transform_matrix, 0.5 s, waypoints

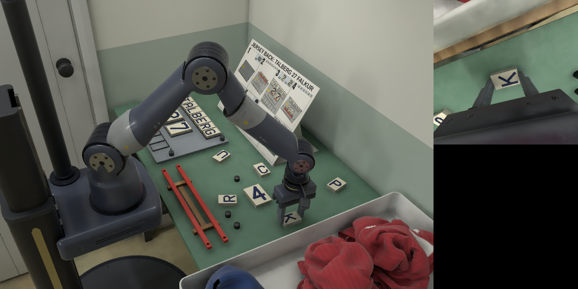R 488 -265 21, 0 1 -100, -100 8 0, 55. Base. Camera -82 -910 925, 36 70 -61, 89 -46 0
matrix: -0.078 -0.997 0.003 0.488 -0.997 0.078 0.008 -0.265 -0.008 -0.003 -1.000 0.021; gripper: 0.055
base: 0.000 0.000 0.000

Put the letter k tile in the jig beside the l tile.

matrix: -0.069 -0.998 0.005 0.486 -0.998 0.069 0.008 -0.260 -0.008 -0.005 -1.000 0.050; gripper: 0.045
